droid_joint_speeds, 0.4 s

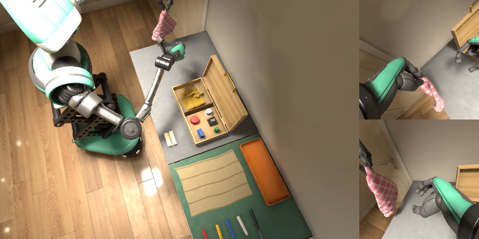R joints 58 46 -44 108 68 -50 64, 566 -45 243, -1 78 -62, 100 2 1, 35, tips 15 21 125, 24 72 125, 6 72 126, -10 40 66, -22 39 59. L joints 95 33 -56 92 62 -95 40, 581 104 354, 1 0 -100, -99 17 -1, 0, tips 14 -42 124, 24 -49 125, 7 -49 126, -10 -43 56, -22 -42 50. Torso joints 231. Base. Camera 311 -826 1230, 13 35 -93, 94 -34 0

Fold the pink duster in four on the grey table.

[-0.19, 0.17, 0.06, 0.03, 0.13, 0.15, -0.18, 0.66, 0.000, 0.004, 0.000, 0.000, -0.003, 0.000, 0.000, 0.000, 0.000, 0.000, 0.000, 0.000, 0.000, 0.000, 0.000, 0.00, 0.01, 0.00, 0.00, 0.00, 0.00, 0.00, 1.00, 0.000, 0.000, 0.000, 0.000, 0.000, 0.000, 0.000, 0.000, 0.000, 0.000, 0.000, 0.000, 0.000, 0.000, 0.000, 0.000, 0.000, 0.000, 0.000]
